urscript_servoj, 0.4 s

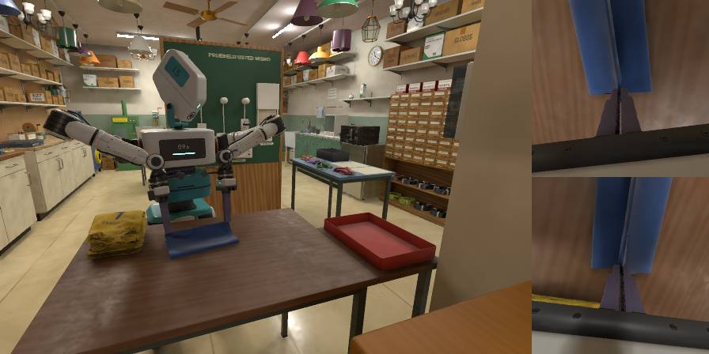R joints 121 36 -126 129 -96 57 2, 396 -130 875, 24 7 -97, 97 -2 24, 4. L joints 116 33 -120 126 84 -61 1, 401 104 875, 24 -7 -97, -97 2 -25, 4. Torso joints 314. Base. Camera 1370 -261 1306, -85 48 -24, 49 87 0
servoj([2.1143, 0.6207, -2.2071, 2.2531, -1.6718, 0.9992, 0.0318]) # right
rq_move(247) # right
servoj([2.0188, 0.5722, -2.0943, 2.2014, 1.4602, -1.0684, 0.0185]) # left
rq_move(247) # left
set_torso([0.314])
set_base([0.000, 0.000, 0.0000])

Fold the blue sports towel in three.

servoj([2.0581, 0.6117, -2.2273, 2.3331, -1.8353, 1.0067, 0.1844]) # right
rq_move(243) # right
servoj([1.9820, 0.5592, -2.1330, 2.2775, 1.3237, -1.0545, 0.1524]) # left
rq_move(243) # left
set_base([0.000, 0.000, -0.0003])
